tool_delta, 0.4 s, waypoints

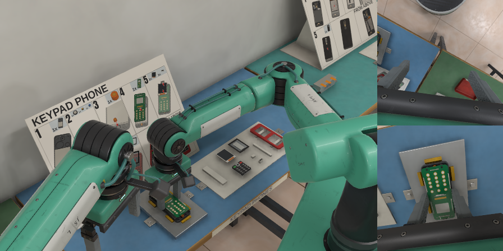R -48 948 840, 0 100 0, -73 0 -68, 43. L -129 720 558, 0 100 0, -46 0 -89, 110. Camera 987, 0 64 77, 100 0 0

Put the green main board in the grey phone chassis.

R499500508500500500498 L500500500500500500500
